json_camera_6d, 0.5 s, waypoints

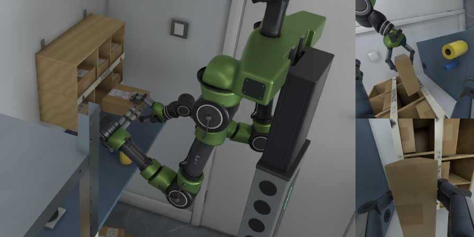R -189 -54 1941, -95 -26 19, 11 -82 -56, 53, tips 0 -35 144, 12 35 146, -12 35 146. L -210 46 1810, 33 -18 93, -52 78 34, 126, tips 0 103 127, 12 -102 129, -12 -103 128. Base. Camera 1320, 11 -81 -57
{"right": {"position": [-0.189, -0.054, 1.941], "rotation": [-0.297, 0.509, -0.808, 0.113, -0.822, -0.559], "gripper": 0.053, "thumb": [0.000, -0.035, 0.144], "index": [0.012, 0.035, 0.146], "middle": [-0.012, 0.035, 0.146]}, "left": {"position": [-0.210, 0.046, 1.810], "rotation": [0.789, 0.592, -0.164, -0.519, 0.785, 0.339], "gripper": 0.126, "thumb": [0.000, 0.103, 0.127], "index": [0.012, -0.102, 0.129], "middle": [-0.012, -0.103, 0.128]}, "base": [0.000, 0.000, 0.000]}

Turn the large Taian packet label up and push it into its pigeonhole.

{"right": {"position": [-0.259, -0.077, 1.955], "rotation": [-0.292, 0.525, -0.800, 0.143, -0.803, -0.579], "gripper": 0.038, "thumb": [0.000, -0.004, 0.135], "index": [0.012, 0.009, 0.139], "middle": [-0.012, 0.010, 0.139]}, "left": {"position": [-0.210, 0.046, 1.810], "rotation": [0.789, 0.592, -0.163, -0.519, 0.785, 0.339], "gripper": 0.126, "thumb": [0.000, 0.104, 0.126], "index": [0.012, -0.103, 0.129], "middle": [-0.012, -0.103, 0.128]}, "base": [0.000, 0.000, 0.000]}
